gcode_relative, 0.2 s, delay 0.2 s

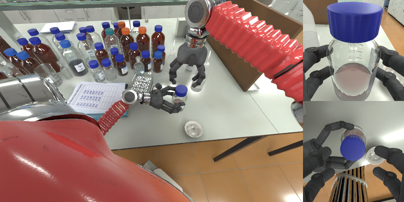R 450 180 1046, 0 0 -100, 46 -89 0, 62, tips 18 -39 147, 18 38 147, -18 38 147, -18 -38 147. L 449 180 916, 71 -67 -22, -69 -73 0, 60, tips 19 38 146, 18 -37 146, -18 -39 146, -18 38 146. Camera 83 47 1389, 47 39 -80, 64 -77 0

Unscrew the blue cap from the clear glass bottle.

T1 G91 G1 X-0.3 Y1.2 Z-15.0 A0.0 B0.0 C-0.9 S52.2
T1 M100 (thumb) 0.0 5.1 -0.5
T1 M100 (index) 0.0 -7.7 -1.0
T1 M100 (middle) 0.0 -7.7 -1.0
T1 M100 (ring) 0.0 7.8 -1.0
T2 G91 G1 X-0.1 Y0.0 Z0.0 A0.0 B0.0 C0.0 S44.9
